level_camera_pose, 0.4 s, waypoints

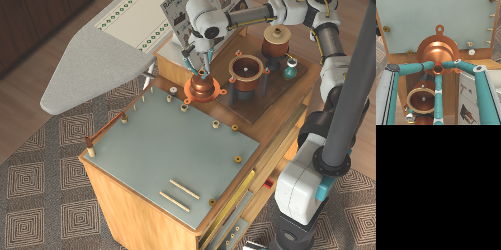R -6 1352 1187, -1 100 1, -36 -1 93, 17, tips 0 -15 198, 12 8 199, -13 8 199. Base. Camera 1615, -3 81 58, 100 4 0
R499838547499600501464499593017t500500500i500500500m500500500 B500500500

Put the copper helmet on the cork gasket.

R533825569499600501470499595002t500519493i478484489m524485489
